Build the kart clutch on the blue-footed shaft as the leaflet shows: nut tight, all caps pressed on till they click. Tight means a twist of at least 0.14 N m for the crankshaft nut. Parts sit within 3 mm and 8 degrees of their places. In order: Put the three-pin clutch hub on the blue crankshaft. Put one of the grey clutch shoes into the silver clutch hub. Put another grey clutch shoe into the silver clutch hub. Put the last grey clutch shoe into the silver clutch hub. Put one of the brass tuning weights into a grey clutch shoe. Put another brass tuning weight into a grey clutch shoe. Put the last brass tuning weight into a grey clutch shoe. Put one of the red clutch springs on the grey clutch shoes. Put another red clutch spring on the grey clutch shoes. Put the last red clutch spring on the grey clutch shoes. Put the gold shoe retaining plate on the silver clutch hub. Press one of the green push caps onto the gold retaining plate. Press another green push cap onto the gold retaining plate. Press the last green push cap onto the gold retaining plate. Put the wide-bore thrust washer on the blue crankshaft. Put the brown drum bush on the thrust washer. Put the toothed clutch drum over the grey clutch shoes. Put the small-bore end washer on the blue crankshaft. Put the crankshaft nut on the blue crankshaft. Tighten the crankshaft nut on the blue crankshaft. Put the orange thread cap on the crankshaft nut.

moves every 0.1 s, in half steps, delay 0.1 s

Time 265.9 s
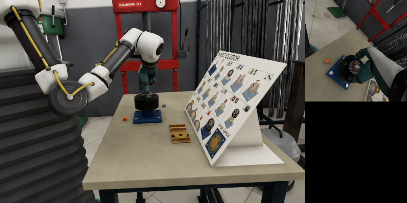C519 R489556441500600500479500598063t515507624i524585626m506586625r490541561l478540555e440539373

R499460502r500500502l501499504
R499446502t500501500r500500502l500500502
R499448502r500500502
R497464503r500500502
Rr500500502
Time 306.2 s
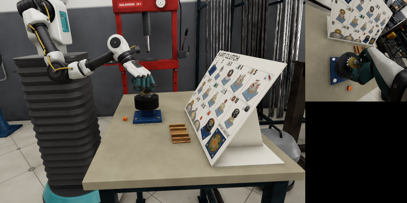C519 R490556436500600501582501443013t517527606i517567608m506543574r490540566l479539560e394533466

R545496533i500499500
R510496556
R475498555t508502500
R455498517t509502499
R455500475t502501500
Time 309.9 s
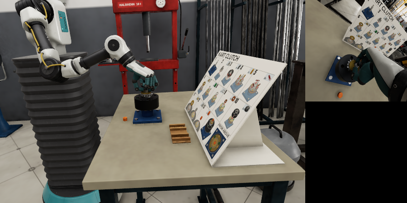C519 R490556440500600500599500486006t518532606i519561608m506544569r490540561l479540555e391530458

R497498503500528500500m500500497r500501497l500500498
R497498503500548500500
R496498502500564500500m500500497r500501498l500501498
R496498502500572500500
R496498502499574502500
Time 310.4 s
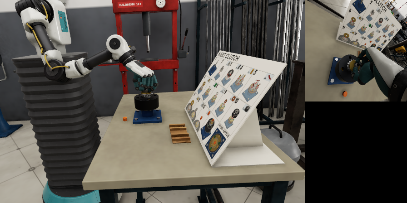C519 R490556440500600500589500455006t517532606i519561608m506544565r490541558l479540552e394533467

R495498503499572502500m500501498r500501499l500501499
R495498503499562502500
R495498503500546500500
Rt504516491m500501499r499501499
hold
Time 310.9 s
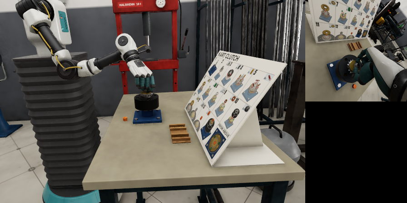C519 R490556441500600500557500418006t516532606i519561608m506545563r490542557l478541551e401533477

R496498502499502502500
hold
hold
R496498502500524500500
R495498503502546501500
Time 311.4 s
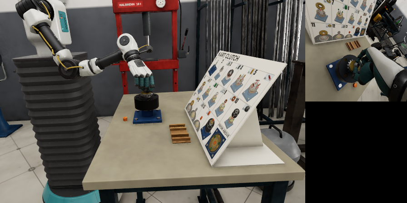C519 R490556440500600499556500417006t516532606i519561608m506545562r490543556l478541551e402532478

R495498503502562501500
R495498503500560500500
R495498503500542500500
R493498502
hold
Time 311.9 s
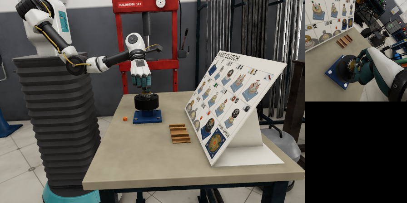C519 R490556441500600500519500402007t514532607i519562609m506545562r490543556l478541551e409528483

Rt508516491i502482489
hold
Rt504509496i500490495
Rt499500500i499500500
Rt499498500i499502500
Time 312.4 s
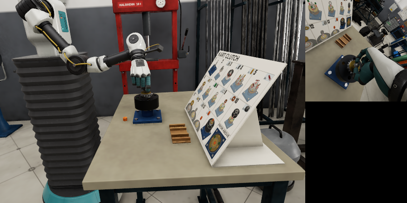C519 R490556441500600500518500402007t514532607i519562609m506545562r490543556l478541551e409528483

Rt499496500i500504500
Rt500492500i499508499m500499503r500499502l500499502
Rt502495500m500499506r500499504l500499504
Ri498503499l500499503
Rt503500499m500500506r500499506l501499505
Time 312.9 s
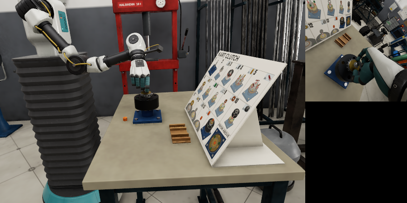C519 R489556441499600500518501402018t515524607i518570608m506544568r490541560l478540554e409528483

R499486502m500500505
R499468502t501500500m500499505r500499505l501499504
R499442502r500500502
R496418502r500500502
R479410498500502500500
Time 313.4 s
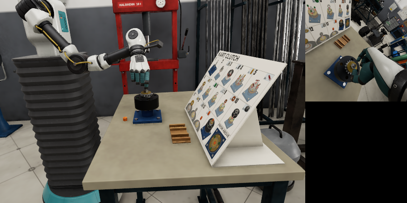C519 R489547441500600500518500402017t517524607i517570608m506543574r490540566l479539559e411527482

R448420493
R419456487500502500500
R405498482
R414542485499502502500
R440578491
